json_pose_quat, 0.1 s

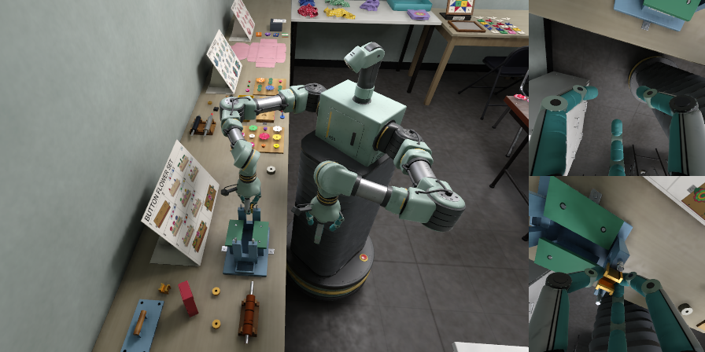R 521 -75 143, 0 1 -100, -71 -70 0, 12, tips 0 -29 145, 5 5 146, -5 5 145. L 457 213 235, 0 0 -100, 0 -100 0, 63, tips 0 40 146, 34 -20 147, -34 -20 147. Base. Camera 981 541 1056, -47 -54 -70, -76 66 0
{"right": {"position": [0.521, -0.075, 0.143], "rotation": [0.003, -0.922, 0.387, 0.000], "gripper": 0.012, "thumb": [0.000, -0.029, 0.145], "index": [0.005, 0.005, 0.146], "middle": [-0.005, 0.005, 0.145]}, "left": {"position": [0.457, 0.213, 0.235], "rotation": [0.000, -1.000, 0.000, 0.001], "gripper": 0.063, "thumb": [0.000, 0.040, 0.146], "index": [0.034, -0.020, 0.147], "middle": [-0.034, -0.020, 0.147]}, "base": [0.000, 0.000, 0.000]}

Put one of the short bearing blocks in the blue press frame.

{"right": {"position": [0.521, -0.075, 0.124], "gripper": 0.028, "thumb": [0.000, 0.002, 0.130], "index": [-0.028, -0.017, 0.112], "middle": [0.027, -0.016, 0.113]}, "left": {"position": [0.458, 0.213, 0.235], "gripper": 0.064, "index": [0.035, -0.020, 0.146], "middle": [-0.035, -0.020, 0.146]}}
